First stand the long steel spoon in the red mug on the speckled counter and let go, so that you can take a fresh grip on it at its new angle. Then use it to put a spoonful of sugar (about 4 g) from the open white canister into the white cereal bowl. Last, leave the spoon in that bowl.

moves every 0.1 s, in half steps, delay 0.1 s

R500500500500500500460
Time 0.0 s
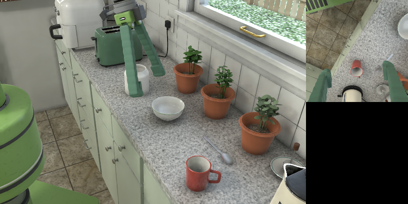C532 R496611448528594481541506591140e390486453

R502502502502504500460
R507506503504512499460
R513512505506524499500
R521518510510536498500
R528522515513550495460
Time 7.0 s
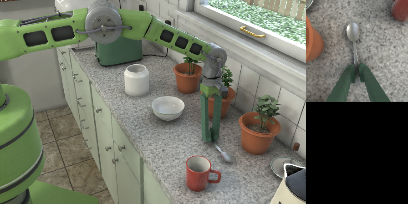C532 R555683477506599488410500456007e461568469

R497436484493482504500
R491448465485462507500
R490460451480450510500
R489462449478446511500
R487462450476444513500
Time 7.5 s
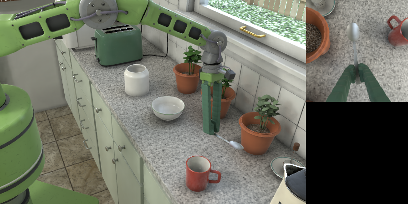C532 R553669469507597478428490431007e459557469

R487462450474444514500
R487462450475446516500
R489462449475446518500
R489462447476448520500
R487462450476448521500
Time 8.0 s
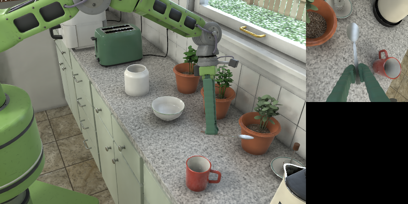C532 R550659455510592462475465410007e455546469

R487462450476448523500
R489462449474450524500
R489462449475450526500
R489462449475450528500
R489460449473452528500
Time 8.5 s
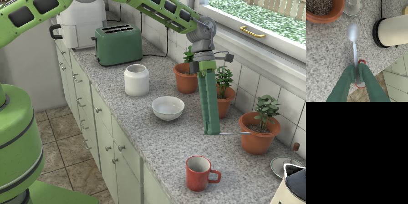C532 R547649441513584448529446421007e451538467

R487462450474452530500
R488462452474452530500
R488462452474454532500
R490462451475456534500
R490462451473456534500
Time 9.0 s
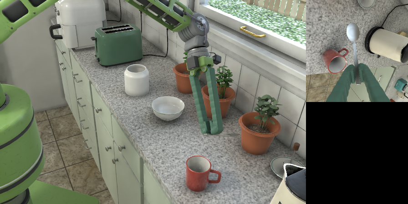C532 R544638427517574435574447458007e447530465

R489462449473458534500
R489460449473458536500
R490464451473460538500
R490470453473462538500
R492482465477466536500
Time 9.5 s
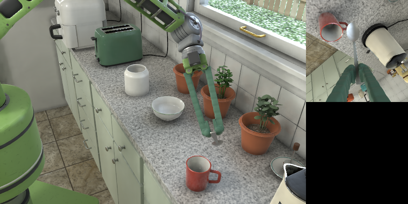C532 R541628413521564426596473504007e443524462

R495500478480470533500
R497512488483476526500
R499516496490484519500
R500510500494492509500
R500504500
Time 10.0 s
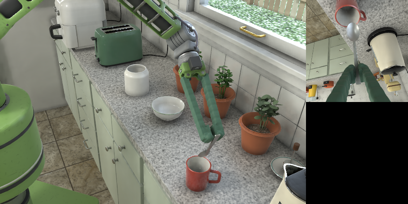C532 R541629408524558422596499528007e444524461

hold
hold
R500506500
R500512502500500502500
R498524502500498502500
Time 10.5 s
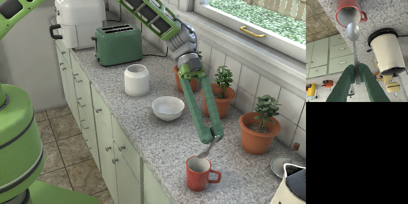C532 R540630408524557422596500529007e444525462

R499534504500498502500
R497546505500498502500
R497554507500498502500
R497556507500498502500
R497552507503498503500
